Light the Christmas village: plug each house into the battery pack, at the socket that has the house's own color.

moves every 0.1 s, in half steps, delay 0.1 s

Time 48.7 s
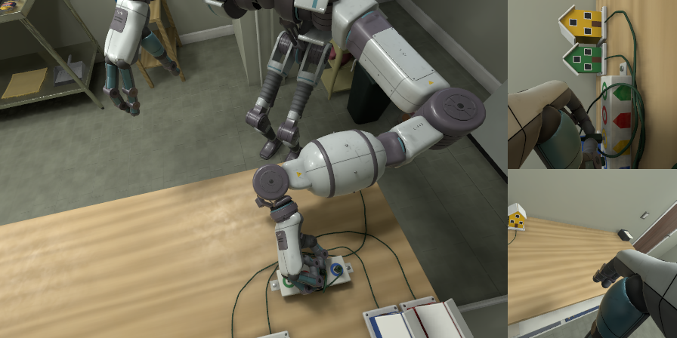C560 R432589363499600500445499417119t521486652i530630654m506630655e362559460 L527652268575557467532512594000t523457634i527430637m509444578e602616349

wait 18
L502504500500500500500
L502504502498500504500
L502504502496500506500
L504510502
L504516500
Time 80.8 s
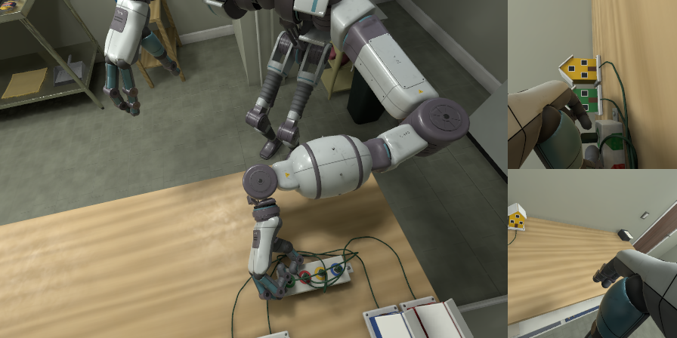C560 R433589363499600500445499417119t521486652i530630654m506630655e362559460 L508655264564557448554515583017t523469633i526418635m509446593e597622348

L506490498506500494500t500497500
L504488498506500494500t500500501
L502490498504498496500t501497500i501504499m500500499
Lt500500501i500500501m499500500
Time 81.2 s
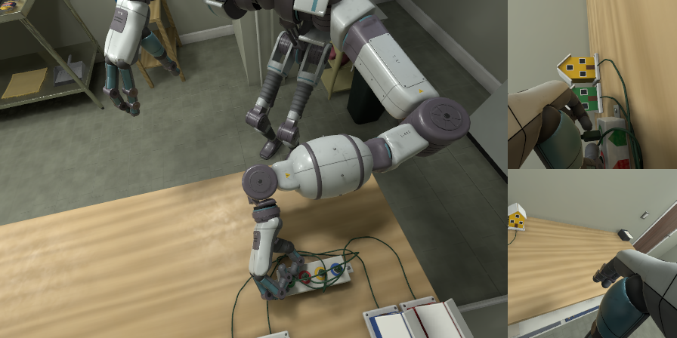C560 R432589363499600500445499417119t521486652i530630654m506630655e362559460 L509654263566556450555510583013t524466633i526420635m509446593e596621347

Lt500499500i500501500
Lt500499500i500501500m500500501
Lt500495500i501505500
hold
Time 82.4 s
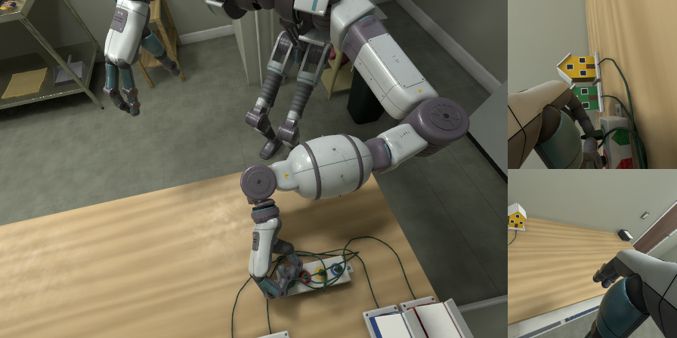C560 R433589363499600500445499417119t521486652i530630654m506630655e362559460 L509653263567556451554509584000t524457633i527430635m509446590e595621347

L500500502m500500496
Lm500500496
Lt504473483m500500496
Lm500500496
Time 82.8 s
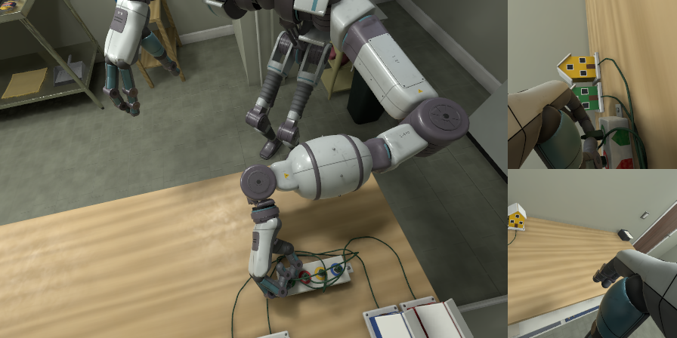C560 R432589363499600500445499417119t521486652i530630654m506630655e362559460 L509653263567556451554509584000t524456633i527430635m509446585e595621347

hold
L500502500498502502500m500500496
L500504500496502502500
L502508500494500504500
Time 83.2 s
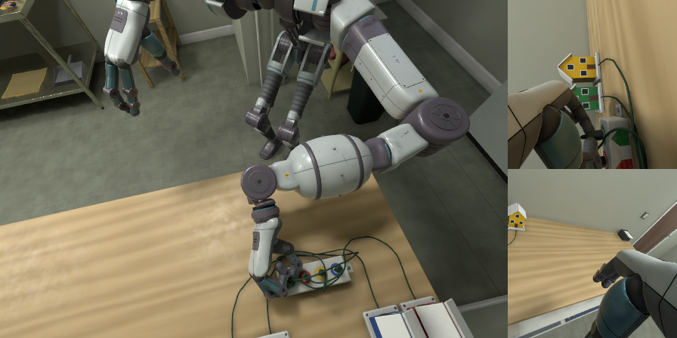C560 R432589363499600500445499417119t521486652i530630654m506630655e362559460 L509653263566556450555510583000t524456633i527430635m509446581e596621347

L502512500494500504500m500499498
L502514500494500502500
L502518498496500500500
L502520498
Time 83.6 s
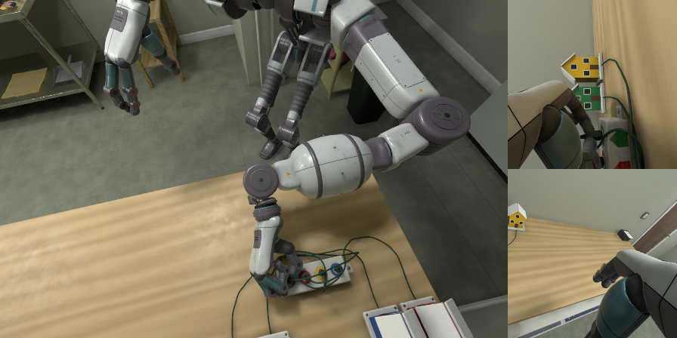C560 R433589363499600500445499417119t521486652i530630654m506630655e362559460 L509653263565555447554515583000t523456633i527430635m509445578e597622348

L502524498
L502526498
L504528496
hold
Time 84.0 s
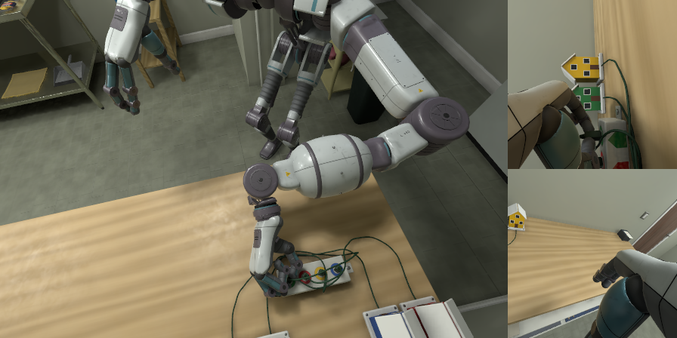C560 R433589363499600500445499417119t521486652i530630654m506630655e362559460 L509654263564555447554516583000t521455632i527429636m509445578e597623348

L504526496
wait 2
L502516498
L500506500
L500502500
L502498500t506480489i505521486
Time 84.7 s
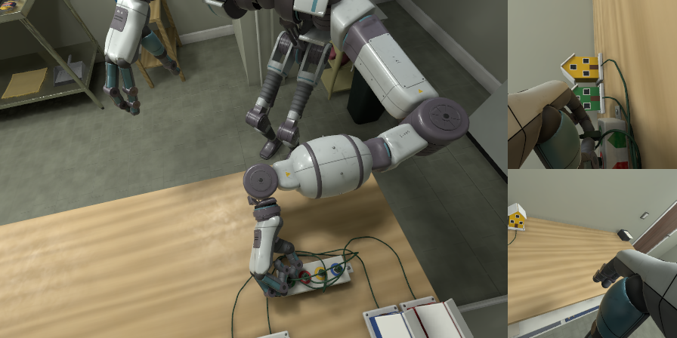C560 R433589363499600500445499417119t521486652i530630654m506630655e362559460 L509654263565555447554516583000t521455632i527430636m509445578e597623348

Lt501493497i501508496
Lt499500500i500500501
L500502502t499500499i500499500
Lt500500499
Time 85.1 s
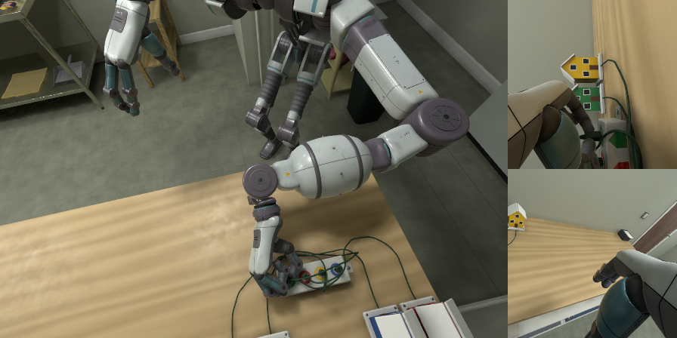C560 R432589363499600500445499417119t521486652i530630654m506630655e362559460 L508654263565555447554515583000t521457633i527429636m509445578e597623348

L502502500t500501499i500500499
Lt500503499i500498499
Lt501507500i499493499m500501504
Lt503510501i499488499m500501507
Lt503507502i499491500m500499509
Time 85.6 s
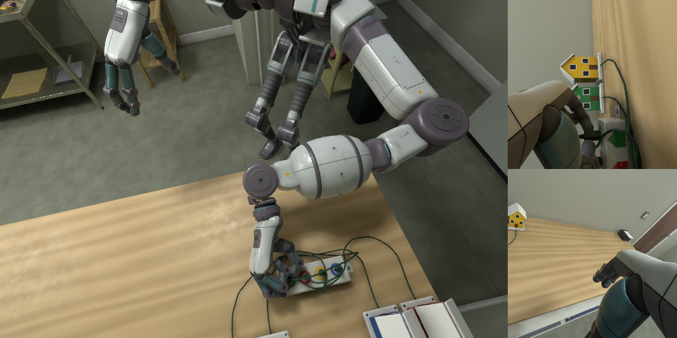C560 R432589363499600500445499417119t521486652i530630654m506630655e362559460 L509654263565555447554515583005t521460631i527424635m509445579e597623348

Lt502502501i499497500m500500508
L498498500i500501500m500500507
L488496507
L477492517t501500500e486496493
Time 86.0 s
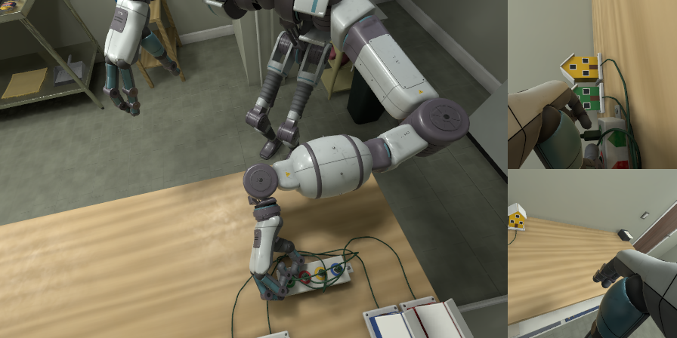C560 R433589363499600500445499417119t521486652i530630654m506630655e362559460 L509654263565555447554515583015t523466633i526417635m509446590e597623348

L460482532m500500501e471496487
L448470547e467496486
L447460555e461496484
L453454557e465496486
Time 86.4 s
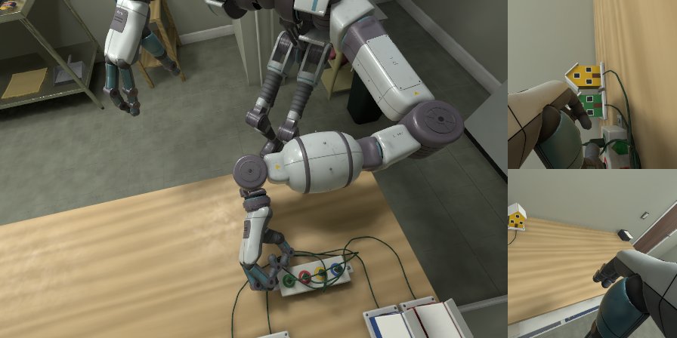C560 R433589363499600500445499417119t521486652i530630654m506630655e362559460 L501650269565555447554515582015t524466633i526417635m509446592e592622346

L461450558e469494488
L469448556e471488487
L478456543
L487470529
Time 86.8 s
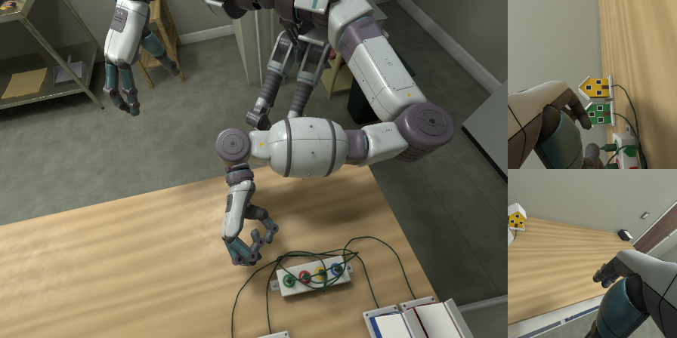C560 R433589363499600500445499417119t521486652i530630654m506630655e362559460 L493640281564555447555515582015t524466633i526417635m509446592e586621343

L495486512
L498496504
hold
hold
